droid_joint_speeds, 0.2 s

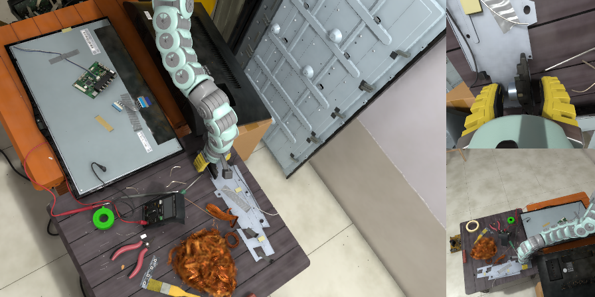R joints -38 8 24 12 42 -28 14, 614 10 7, 0 1 -100, -8 -100 -1, 57. Torso joints 348. Camera 911 -414 1120, -25 38 -89, 54 82 20

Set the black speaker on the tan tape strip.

[0.00, 0.00, 0.00, 0.00, 0.00, 0.00, 0.00, 0.77, 0.000]
